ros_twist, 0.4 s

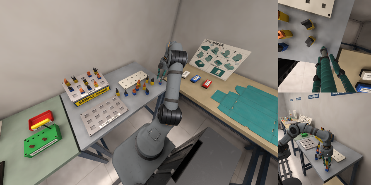R 401 -477 69, 10 4 -99, 83 -56 6, 37. Base. Camera 0 119 653, 51 -42 -75, -64 -77 0

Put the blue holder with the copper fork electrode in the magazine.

twist: {linear: {x: -0.011, y: -0.006, z: 0.056}, angular: {x: -0.11, y: 0.19, z: -0.01}}
gripper: {position: 0.041}
cmd_vel: {linear: {x: 0.000, y: 0.000}, angular: {z: 0.000}}
